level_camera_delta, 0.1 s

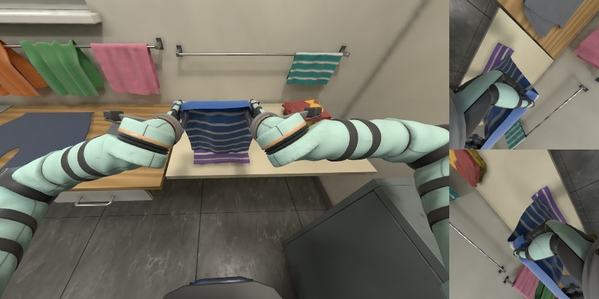R 77 223 364, -18 -23 96, -4 97 22, 0, tips 14 33 105, 18 42 105, 3 37 105. L -116 223 356, 9 -23 97, -3 -97 -23, 0, tips 13 -33 106, 17 -42 105, 1 -41 106. Base. Head -3 34. Camera 1272, 1 74 67, 100 -1 0

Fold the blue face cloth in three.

R500501502500500500501t501522491i498485493m502495497 L500501502500500500500t502475490i499514494m503509495
